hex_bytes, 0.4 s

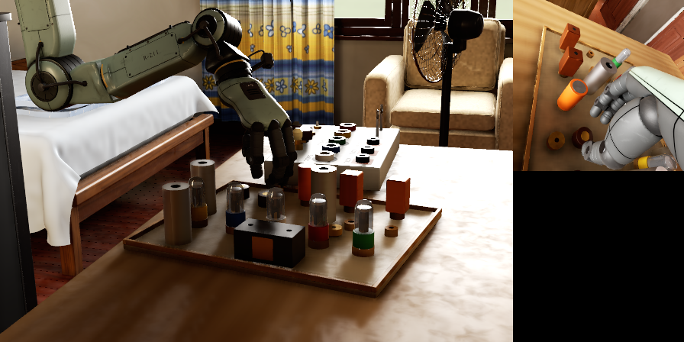R 11 367 1236, 0 100 0, 54 0 -84, 39, tips 19 27 149, 31 85 150, 8 86 150, -13 48 80. Camera 433, -1 28 96, 100 2 0

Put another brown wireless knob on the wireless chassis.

8037F38CC800800800A79800800800800800800800800800800800800
